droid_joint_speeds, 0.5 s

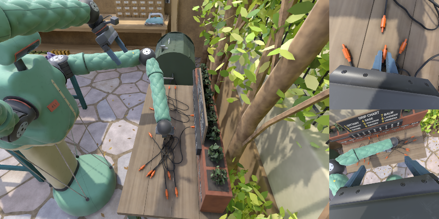R joints 154 26 -109 118 -64 73 84, 555 33 1380, 50 0 -87, 1 -100 0, 110. L joints 94 19 -114 96 85 -98 168, 749 60 824, -2 53 -85, 100 3 -1, 13. Torso joints 633. Base. Camera 817 -717 1761, -7 73 -68, 100 8 -1

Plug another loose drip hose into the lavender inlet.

[0.00, 0.00, 0.00, 0.01, -0.01, -0.01, 0.01, 0.00, 0.15, -0.06, -0.07, 0.08, -0.35, 0.18, -0.76, 1.00, 0.005, 0.000, 0.000, 0.000]
